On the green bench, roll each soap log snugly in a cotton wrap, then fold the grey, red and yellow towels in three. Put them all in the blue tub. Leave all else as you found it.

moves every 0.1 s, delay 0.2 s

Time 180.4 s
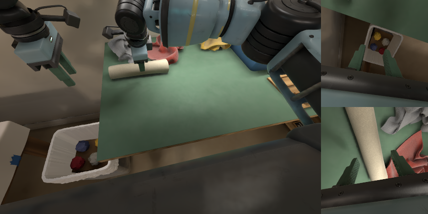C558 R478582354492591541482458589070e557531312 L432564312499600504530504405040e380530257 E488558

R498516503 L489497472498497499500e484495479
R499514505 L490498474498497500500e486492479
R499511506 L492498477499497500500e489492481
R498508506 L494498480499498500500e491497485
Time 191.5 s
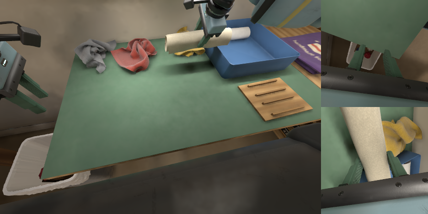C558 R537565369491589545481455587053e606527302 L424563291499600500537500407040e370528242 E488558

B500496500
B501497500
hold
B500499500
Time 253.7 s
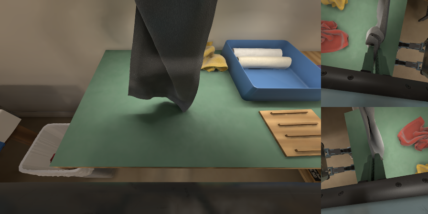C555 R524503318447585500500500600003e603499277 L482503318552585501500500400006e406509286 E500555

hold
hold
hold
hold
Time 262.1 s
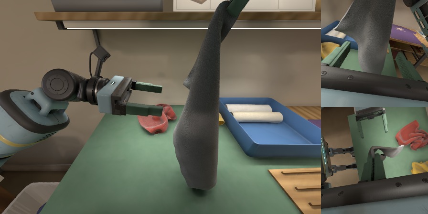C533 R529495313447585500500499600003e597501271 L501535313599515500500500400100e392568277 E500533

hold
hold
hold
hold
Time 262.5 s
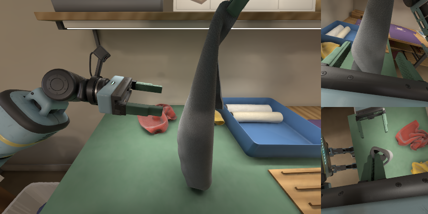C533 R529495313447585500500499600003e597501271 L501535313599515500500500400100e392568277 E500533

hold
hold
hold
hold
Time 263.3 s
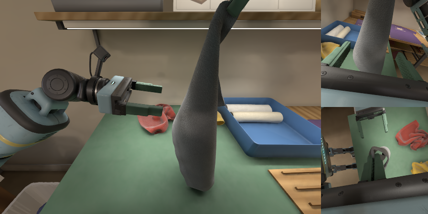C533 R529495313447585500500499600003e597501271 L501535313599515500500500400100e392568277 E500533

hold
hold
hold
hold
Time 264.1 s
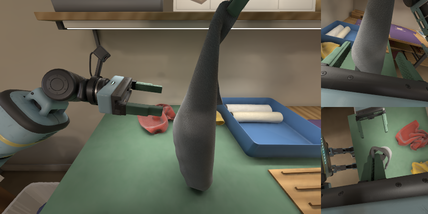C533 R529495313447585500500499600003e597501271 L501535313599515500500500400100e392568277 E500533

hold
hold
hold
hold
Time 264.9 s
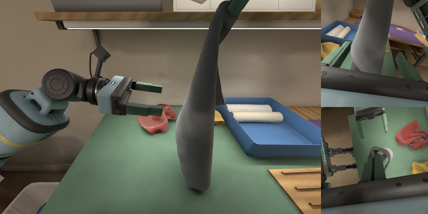C533 R529495313447585500500499600003e597501271 L501535313599515500500500400100e392568277 E500533

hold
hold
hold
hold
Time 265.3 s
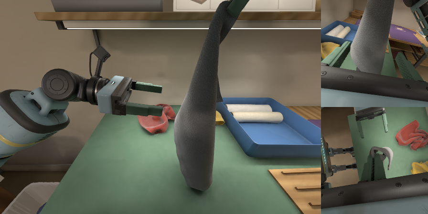C533 R529495313447585500500499600003e597501271 L501535313599515500500500400100e392568277 E500533

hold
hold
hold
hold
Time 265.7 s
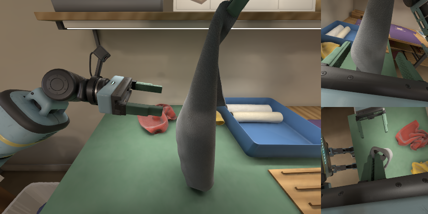C533 R529495313447585500500499600003e597501271 L501535313599515500500500400100e392568277 E500533

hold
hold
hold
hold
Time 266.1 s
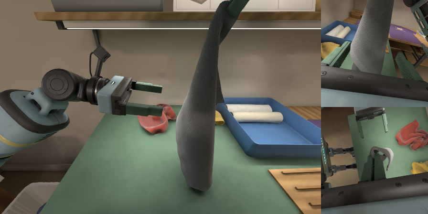C533 R529495313447585500500499600003e597501271 L501535313599515500500500400100e392568277 E500533

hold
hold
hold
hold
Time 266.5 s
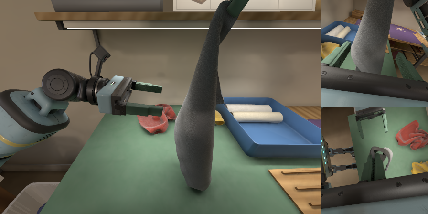C533 R529495313447585500500499600003e597501271 L501535313599515500500500400100e392568277 E500533

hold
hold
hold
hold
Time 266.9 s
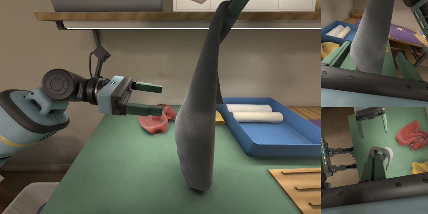C533 R529495313447585500500499600003e597501271 L501535313599515500500500400100e392568277 E500533

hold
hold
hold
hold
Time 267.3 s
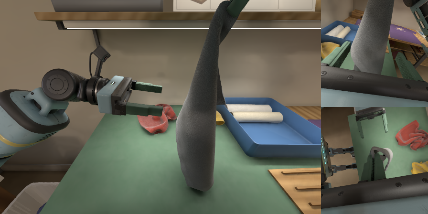C533 R529495313447585500500499600003e597501271 L501535313599515500500500400100e392568277 E500533

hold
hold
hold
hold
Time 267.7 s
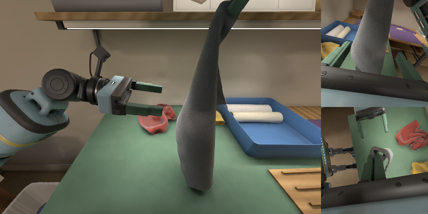C533 R529495313447585500500499600003e597501271 L501535313599515500500500400100e392568277 E500533

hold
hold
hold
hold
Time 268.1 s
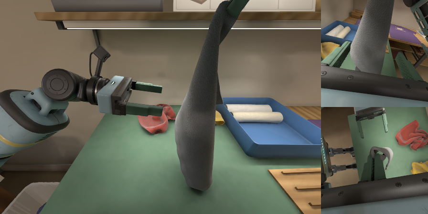C533 R529495313447585500500499600003e597501271 L501535313599515500500500400100e392568277 E500533

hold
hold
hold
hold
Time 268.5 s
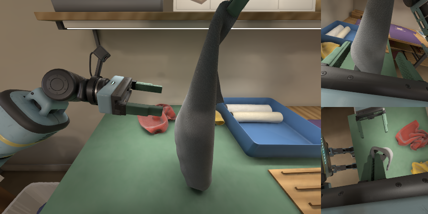C533 R529495313447585500500499600003e597501271 L501535313599515500500500400100e392568277 E500533

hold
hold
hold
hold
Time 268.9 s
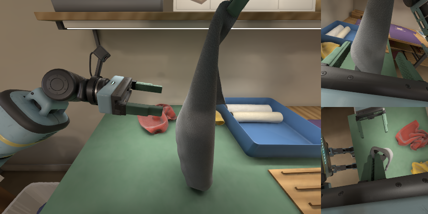C533 R529495313447585500500499600003e597501271 L501535313599515500500500400100e392568277 E500533

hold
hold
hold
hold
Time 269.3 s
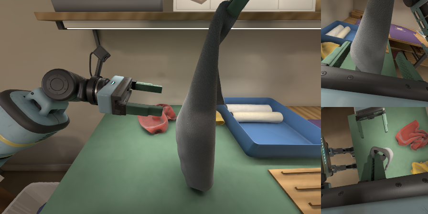C533 R529495313447585500500499600003e597501271 L501535313599515500500500400100e392568277 E500533

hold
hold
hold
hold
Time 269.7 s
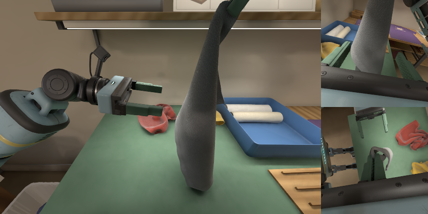C533 R529495313447585500500499600003e597501271 L501535313599515500500500400100e392568277 E500533

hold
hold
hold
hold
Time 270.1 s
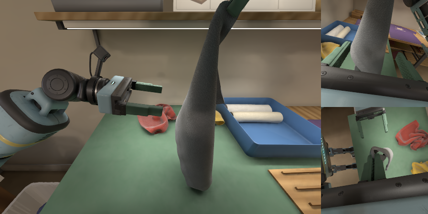C533 R529495313447585500500499600003e597501271 L501535313599515500500500400100e392568277 E500533

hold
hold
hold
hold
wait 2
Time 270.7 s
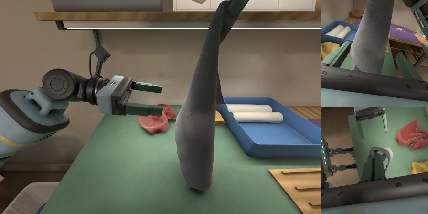C533 R529495313447585500500499600003e597501271 L501535313599515500500500400100e392568277 E500533

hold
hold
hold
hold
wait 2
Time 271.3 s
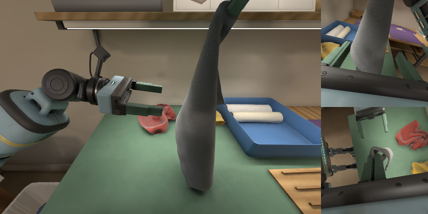C533 R529495313447585500500499600003e597501271 L501535313599515500500500400100e392568277 E500533

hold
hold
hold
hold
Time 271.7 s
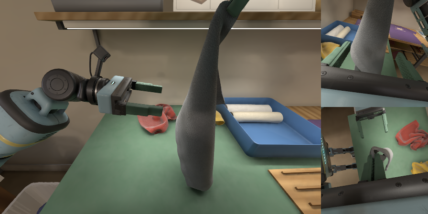C533 R529495313447585500500499600003e597501271 L501535313599515500500500400100e392568277 E500533

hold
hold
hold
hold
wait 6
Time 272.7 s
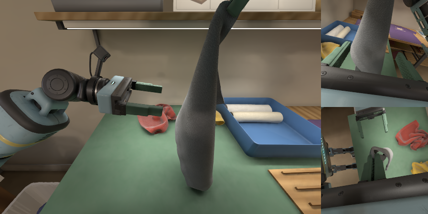C533 R529495313447585500500499600003e597501271 L501535313599515500500500400100e392568277 E500533

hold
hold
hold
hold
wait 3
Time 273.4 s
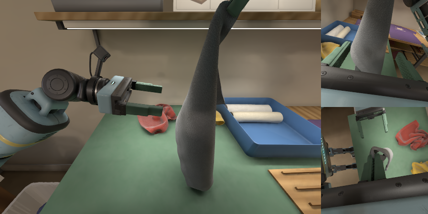C533 R529495313447585500500499600003e597501271 L501535313599515500500500400100e392568277 E500533

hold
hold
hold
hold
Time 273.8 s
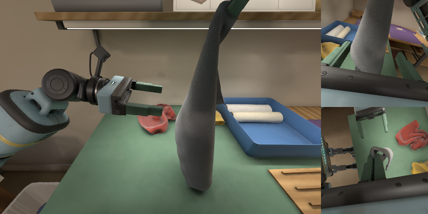C533 R529495313447585500500499600003e597501271 L501535313599515500500500400100e392568277 E500533

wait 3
R500500499501497500500
R500500499503495500500e500498498 L498501499500500500496e498497497
R500499500504494500500 L497501499
R500499499505492500500 L496501499500500500496
R500499499506491500500 L495502499500500500496
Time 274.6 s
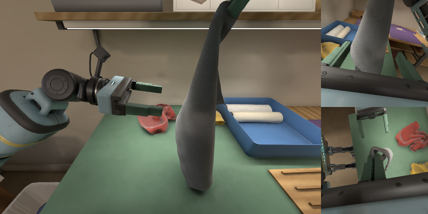C533 R529496313447585500495497600003e597500271 L500536313599515500500500400096e391568276 E500533

R500499500506490500500 L494503499
R500499499506489500500 L494503498500500500497
R500499499507489500500 L494502499
R500499499509488500500 L494501499500500500496
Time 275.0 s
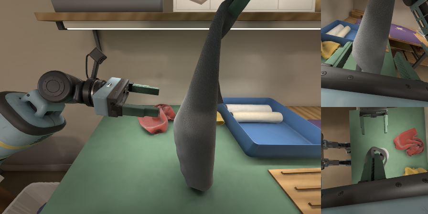C533 R529495313447585500481488597003e597501272 L498537313599515500500500400089e389569275 E500533

R500499499509486500500 L495502498
R500499499509485500500 L495502498500500500497
R500499499509485500500e499499500 L494502499
R500498499510485500500 L494502499500500500496
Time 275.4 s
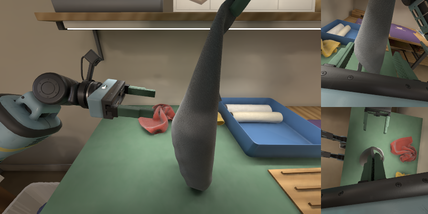C533 R529495313447585500463476590003e596502273 L496538312599515500500500400082e387569273 E500533

R501498498510484500500 L494502499
R500499498510484500500 L494502499500500499496
R500499499510484500500 L495502499
R500499499510484500500 L495502499
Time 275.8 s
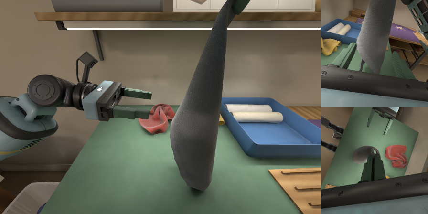C533 R529494312447585500443464574003e596503273 L493538312599514500500500400074e385571271 E500533

R500499499510484500500 L496502498500501500496
R500498499510484500500 L497501499
R500499499510484500500 L497501500
R500499498510484500500e500499500
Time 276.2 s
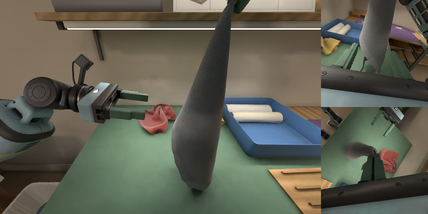C533 R529494312447585500428455552003e595504274 L491539311599514500500500400070e385571270 E500533

R500499498510484500500
R500498498510484500500
R500499499510484500500
R500499499510485500500 L500500500
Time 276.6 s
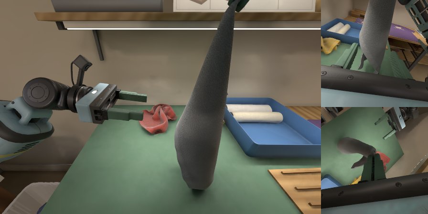C533 R529493311447585500418449526003e595504275 L490539311599514500500500400070e384572270 E500533

R500499499510485500500
R500498499510484500500
R500498499510484500500
R500499499510484500500e500500500
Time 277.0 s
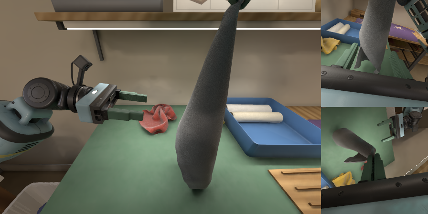C533 R529492310447585500415447498003e594505276 L491539311599514499499500400070e384572270 E500533

R500499498510484500500
R500498498510484500500
R500499499510484500500
R500499499510484500500
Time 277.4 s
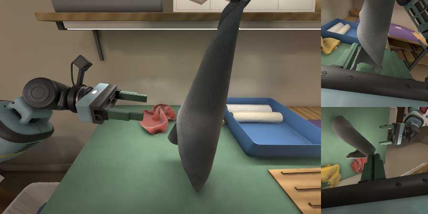C533 R529492310447585500419449470003e593505276 L491539311599514499499500400070e384572270 E500533

R500499499510485500500
R499498498509485500500
R499499498509486500500
R500499499508487500500
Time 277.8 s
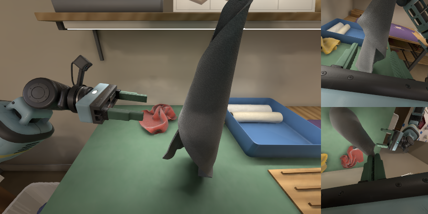C533 R529491309447585500429456445003e592506277 L491540311599514499499500400070e384572270 E500533

R501499500508488500500e500499499
R500499500507489500500
R500499499506490500500
R500499499506491500500
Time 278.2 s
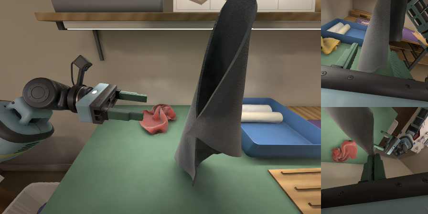C533 R529491309447585500442464427003e592506277 L491539311599514499500500400070e384572270 E500533

R500500499505492500500
R500499499504493500500
R500499499504494500500
hold
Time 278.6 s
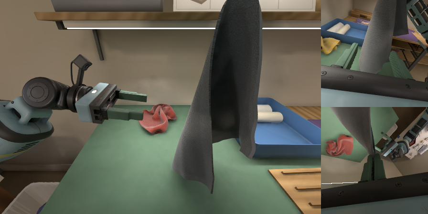C533 R529491308447585500452470418003e591507278 L491539311599514499499500400070e384571270 E500533

R500500500
R500500501500499500500
hold
hold
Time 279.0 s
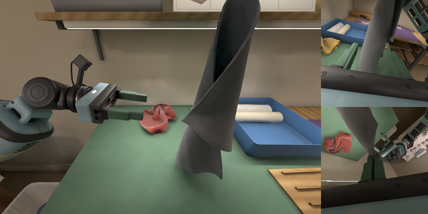C533 R529490308447585500455472415003e591507278 L491539311599514499499500400070e384571270 E500533

hold
hold
hold
hold
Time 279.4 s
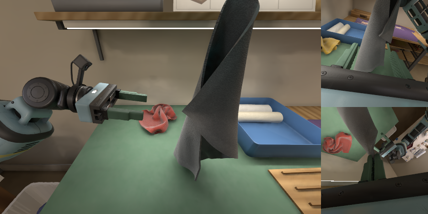C533 R529490309447585500456472415003e591507278 L491539311599514499499500400070e384571270 E500533

hold
hold
hold
hold
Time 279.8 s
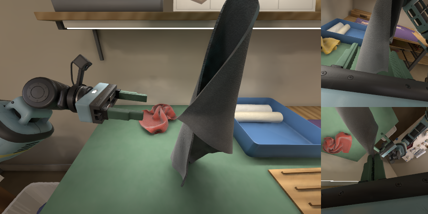C533 R529490309447585500456472415003e591507278 L491539311599514499499500400070e384571270 E500533

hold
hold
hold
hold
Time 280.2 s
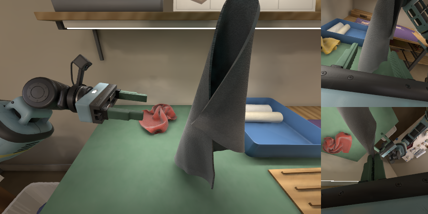C533 R529490309447585500456472415003e591507278 L491539311599514499499500400070e384571270 E500533

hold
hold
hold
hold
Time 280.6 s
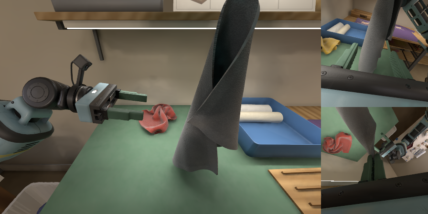C533 R529490309447585500456472415003e591507278 L491539311599514499499500400070e384571270 E500533

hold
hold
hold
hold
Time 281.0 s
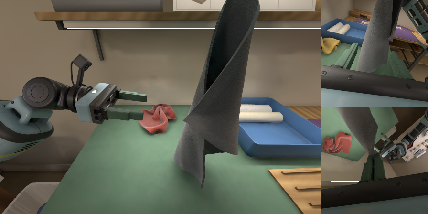C533 R529490309447585500456472415003e591507278 L491539311599514499499500400070e384571270 E500533

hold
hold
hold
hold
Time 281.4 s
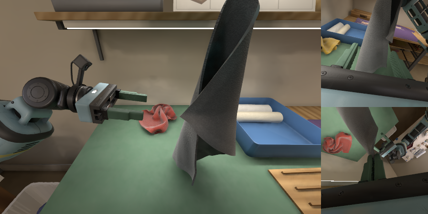C533 R529490309447585500456472415003e591507278 L491539311599514499499500400070e384571270 E500533

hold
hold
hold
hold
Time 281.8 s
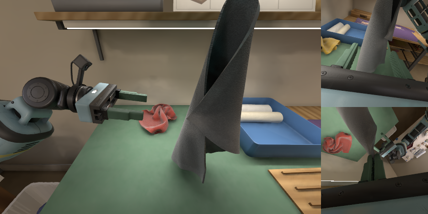C533 R529490309447585500456472415003e591507278 L491539311599514499499500400070e384571270 E500533

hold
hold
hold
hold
